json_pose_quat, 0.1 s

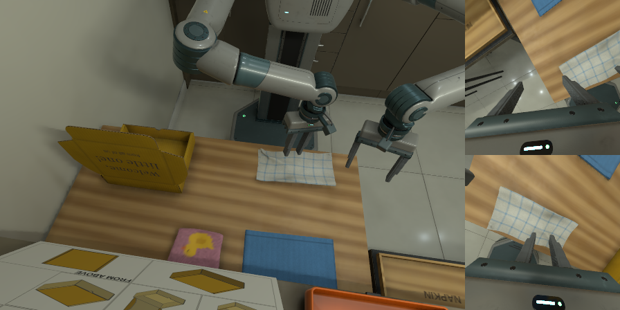R 546 6 81, 11 -9 -99, 33 -94 12, 35. L 612 226 125, 11 8 -99, -35 -93 -11, 105. Base. Camera 1050 -135 835, -52 -6 -85, -13 99 1
{"right": {"position": [0.546, 0.006, 0.081], "rotation": [0.054, 0.983, 0.171, 0.047], "gripper": 0.035}, "left": {"position": [0.612, 0.226, 0.125], "rotation": [0.048, -0.981, 0.181, -0.050], "gripper": 0.105}, "base": [0.000, 0.000, 0.000]}

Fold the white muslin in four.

{"right": {"position": [0.556, 0.019, 0.081], "rotation": [0.029, 0.996, 0.085, 0.022], "gripper": 0.038}, "left": {"position": [0.631, 0.237, 0.129], "rotation": [0.027, -0.995, 0.091, -0.027], "gripper": 0.113}}
